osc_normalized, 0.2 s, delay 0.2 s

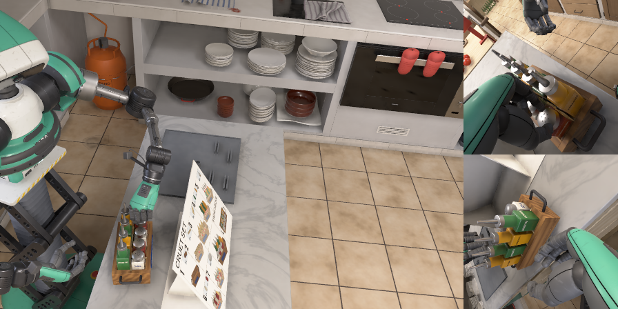R 322 -194 139, -2 100 -7, 68 -4 -74, 30, tips 15 24 125, 21 70 125, 4 69 125, -12 70 122, -28 72 109. L 424 2 118, 0 0 -100, 5 100 0, 10, tips 15 -29 124, 15 -65 125, 7 -44 71, -9 -40 63, -21 -39 57. Base. Camera 917 -818 1232, -19 73 -66, 94 32 9

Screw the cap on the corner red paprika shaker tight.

[0.000, 0.000, 0.000, 0.000, 0.000, 0.000, 0.37, 0.000, 0.000, 0.000, 0.000, 0.000, 0.000, 0.000, 0.000, 0.000, 0.000, 0.000, 0.000, 0.000, 0.000, 0.000, 0.001, 0.001, 0.039, 0.022, -0.006, 0.310, 0.76, 0.000, 0.019, 0.000, 0.000, -0.013, 0.001, 0.000, 0.000, 0.000, 0.000, 0.000, 0.000, 0.000, 0.000, 0.000, 0.000, 0.000, 0.000]
